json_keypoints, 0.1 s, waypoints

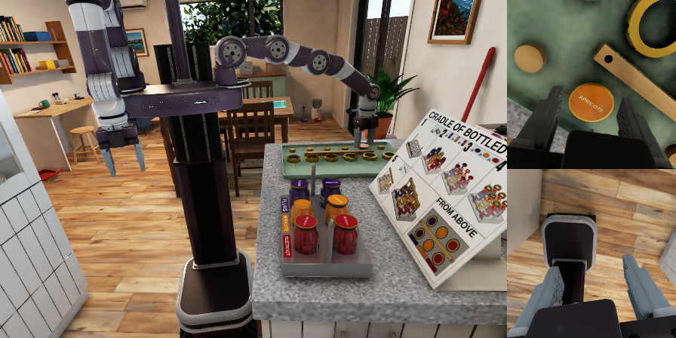R 362 -136 175, -1 0 -100, 23 -97 0, 68. L 11 741 36, 0 0 -100, 30 -96 -1, 63. Base. Camera 1096 170 480, -90 6 -43, 10 99 -6
{"right": {"points": [362.9, -135.2, 294.5, 351.8, -93.0, 174.5, 372.2, -178.3, 174.6]}, "left": {"points": [11.8, 740.9, 155.6, 23.5, 701.9, 35.4, -1.0, 780.9, 35.8]}, "base": [0.0, 0.0, 0.000]}

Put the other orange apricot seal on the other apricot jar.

{"right": {"points": [363.8, -136.4, 294.2, 352.2, -94.0, 174.3, 372.6, -179.3, 174.2]}, "left": {"points": [11.9, 740.2, 152.8, 23.6, 701.5, 32.6, -0.9, 780.4, 33.1]}, "base": [-0.4, 0.5, -0.001]}
